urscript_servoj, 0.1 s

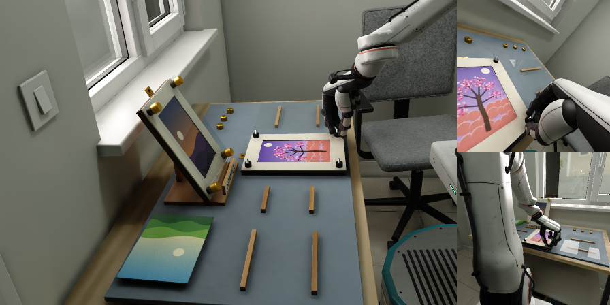R joints -14 -10 131 -62 70 83, 473 -22 53, 0 2 -100, 41 -91 -1, 10, tips 21 48 176, 33 83 178, 8 76 176, -14 61 80, -31 59 72. Torso joints 327. Base. Camera 631 1179 632, 12 -88 -47, -99 -8 -10
servoj([-0.2481, -0.1775, 2.2854, -1.0740, 1.2199, 1.4467])
rq_move(236)
set_thumb([0.021, 0.048, 0.176])
set_index([0.033, 0.083, 0.178])
set_middle([0.008, 0.076, 0.176])
set_ring([-0.014, 0.061, 0.080])
set_little([-0.031, 0.059, 0.072])
set_torso([0.327])
set_base([0.000, 0.000, 0.0000])

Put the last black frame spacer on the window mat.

servoj([-0.2470, -0.1764, 2.2871, -1.0723, 1.2186, 1.4468])
rq_move(203)
set_thumb([0.021, 0.041, 0.176])
set_index([0.034, 0.093, 0.178])
set_middle([0.009, 0.088, 0.177])
set_ring([-0.014, 0.059, 0.085])
set_little([-0.031, 0.057, 0.077])
set_base([0.000, 0.000, -0.0001])
